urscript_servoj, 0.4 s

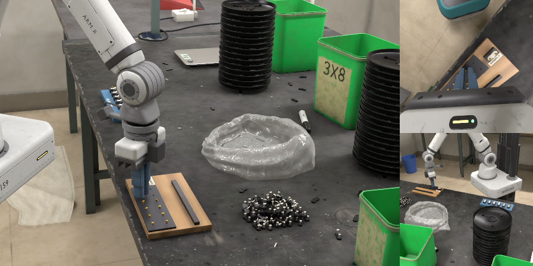R joints 9 23 117 0 40 0, 513 -70 794, -1 0 -100, 15 99 0, 7. Torso joints 356. Camera 919 -1003 1385, -27 87 -42, 95 31 3
servoj([0.1532, 0.4096, 2.0368, 0.0000, 0.7017, 0.0004])
rq_move(238)
set_torso([0.356])

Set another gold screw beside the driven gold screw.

servoj([0.1528, 0.4031, 2.0335, -0.0010, 0.7127, 0.0016])
rq_move(244)
